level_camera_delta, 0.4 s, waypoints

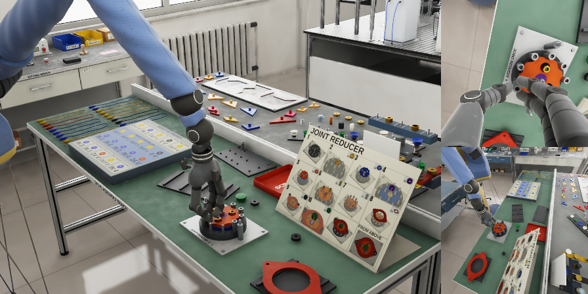R -81 807 1317, 2 100 2, 64 -3 77, 4, tips 0 -13 176, 15 13 177, -15 14 178. Base. Camera 905, -2 41 91, 100 6 0

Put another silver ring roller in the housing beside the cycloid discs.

R499502501495500500497t500501499i500500500m500498500 B500500500
